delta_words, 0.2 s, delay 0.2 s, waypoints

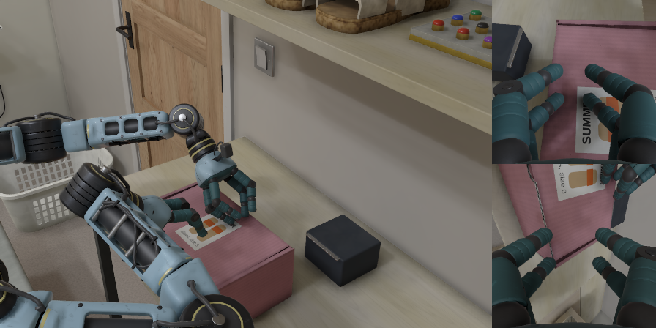R -109 639 762, 57 73 37, 62 -68 39, 43, tips 19 -30 131, 19 30 131, -19 30 131, -19 -30 131. L -13 682 897, 51 64 -58, -77 3 -64, 21, tips 18 19 131, 19 -19 131, -19 -19 131, -19 18 131. Base. Camera 1741, 0 53 85, 100 0 0

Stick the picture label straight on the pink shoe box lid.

R right 1 down 1 away 1 tipaway 0 open 1t500500500i500500500m500500500r500499500 L left 8 up 11 near 5 tipaway 1 close 1t500500500i500500500m500500500r500501501 B500500500
